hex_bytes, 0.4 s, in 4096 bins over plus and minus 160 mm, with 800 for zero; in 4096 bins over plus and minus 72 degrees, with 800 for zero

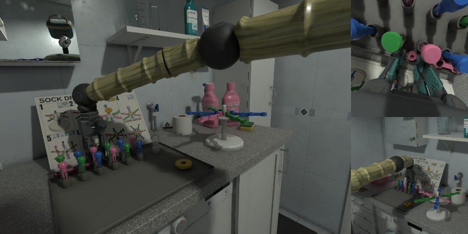R -325 271 622, 0 100 1, -78 1 -63, 31. Base. Camera 307, -1 22 98, 100 5 0

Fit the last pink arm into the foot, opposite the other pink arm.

7FF80080A800800800FF2800800800
